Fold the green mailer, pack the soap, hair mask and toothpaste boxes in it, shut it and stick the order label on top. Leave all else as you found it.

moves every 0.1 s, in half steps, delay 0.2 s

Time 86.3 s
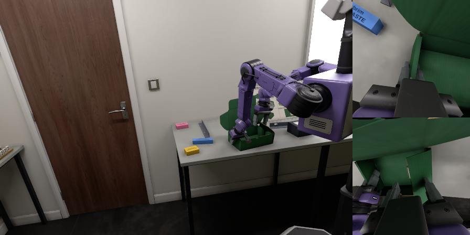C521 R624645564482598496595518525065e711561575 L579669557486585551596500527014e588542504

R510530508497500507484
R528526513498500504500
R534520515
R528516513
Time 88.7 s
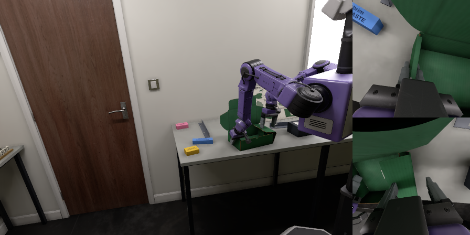C521 R640652568486599497596514526076e723564576 L579669557486585551596500527014e588543504

R461512495494500523500
R447504490497500509483e469514501
R442500489501500497500e445506501
R454502490500500493500
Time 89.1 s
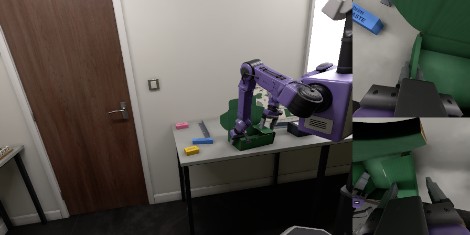C521 R635655567472596493592529525076e726568576 L579669557486585551596500527014e587543504

R474502498501500494500
hold
R495502503
hold
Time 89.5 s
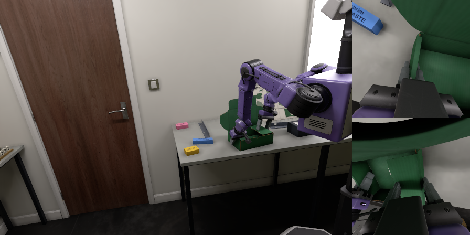C521 R630654566475597494593526525059e720568576 L579669557486585551596500527014e588543504

hold
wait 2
R503514505505500482486
R510528508509500467484
R505540504510500462500 L501522504506500501500
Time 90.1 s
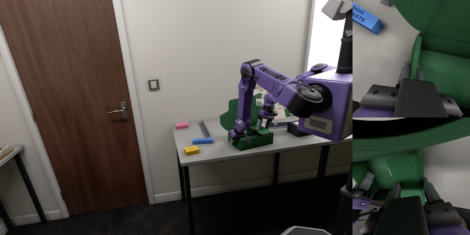C521 R631655566477597495594523525047e719568576 L579669557486585550596500527014e588543504

R503552505510500464500e426512487
R509548506506500477500
R513540508504500488486
R516528509
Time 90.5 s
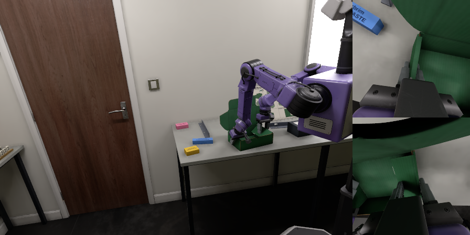C521 R632662566498600500597502526044e707568574 L579669557486585551596500527014e588542504

R509524506499500498490
R507512507499500498479
hold
R498504504 L501522504
